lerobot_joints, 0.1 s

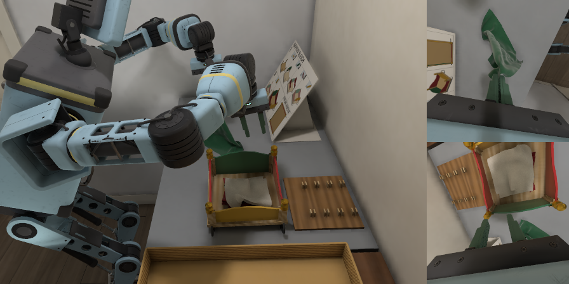R joints 133 33 -92 88 -91 90 -22, 599 -181 980, 20 -5 -98, -96 21 -20, 38. L joints 129 32 -84 99 95 -96 -36, 528 132 984, 9 -2 -100, -97 22 -9, 2. Torso joints 359. Base. Camera 351 -964 1527, 12 81 -58, 98 -20 -7
{"right_j1.pos": 133.1, "right_j2.pos": 32.9, "right_j3.pos": -92.5, "right_j4.pos": 88.4, "right_j5.pos": -90.6, "right_j6.pos": 90.4, "right_j7.pos": -22.1, "right_grip.pos": 34, "left_j1.pos": 129.1, "left_j2.pos": 32.3, "left_j3.pos": -84.2, "left_j4.pos": 98.7, "left_j5.pos": 94.7, "left_j6.pos": -96.1, "left_j7.pos": -36.1, "left_grip.pos": 2, "t1.pos": 359.4, "forward.pos": 0.0, "left.pos": 0.0, "turn_left.pos": 0.0}

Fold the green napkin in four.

{"right_j1.pos": 133.1, "right_j2.pos": 32.9, "right_j3.pos": -92.5, "right_j4.pos": 88.4, "right_j5.pos": -90.6, "right_j6.pos": 90.4, "right_j7.pos": -22.1, "right_grip.pos": 34, "left_j1.pos": 131.5, "left_j2.pos": 30.6, "left_j3.pos": -82.3, "left_j4.pos": 98.2, "left_j5.pos": 95.5, "left_j6.pos": -97.6, "left_j7.pos": -34.6, "left_grip.pos": 1, "t1.pos": 359.4, "forward.pos": 0.0, "left.pos": 0.0, "turn_left.pos": 0.0}
